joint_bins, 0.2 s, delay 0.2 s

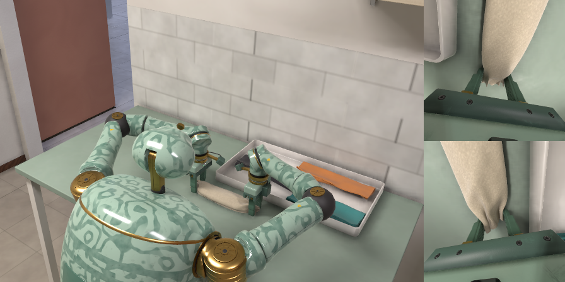R joints 123 25 -98 94 -112 103 123, 573 -88 12, -1 0 -100, 100 5 -1, 39. L joints 127 35 -103 103 -110 101 -53, 560 151 12, 0 1 -100, -100 -5 0, 47. Torso joints 111. Base. Camera -497 -639 972, 71 49 -50, 58 -81 2

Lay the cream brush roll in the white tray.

128 128 128 128 128 128 128 91 128 128 128 127 128 128 127 90 128 128 128 128
